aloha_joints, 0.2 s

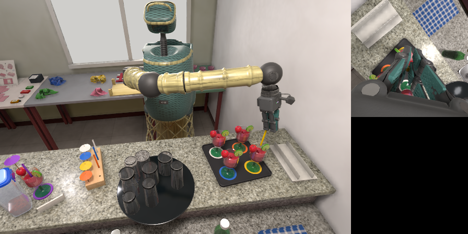R joints 112 -22 98 65 -83 -86 42, 590 526 1392, 20 21 -96, 73 -69 0, 7. Torso joints 808. Base. Camera 1267 190 1954, -79 -8 -61, -9 100 -2
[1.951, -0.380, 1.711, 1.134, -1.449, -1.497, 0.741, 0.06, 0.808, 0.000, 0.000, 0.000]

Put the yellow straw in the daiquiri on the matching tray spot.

[1.933, -0.362, 1.701, 1.170, -1.464, -1.474, 0.759, 0.06, 0.808, 0.000, 0.000, 0.000]
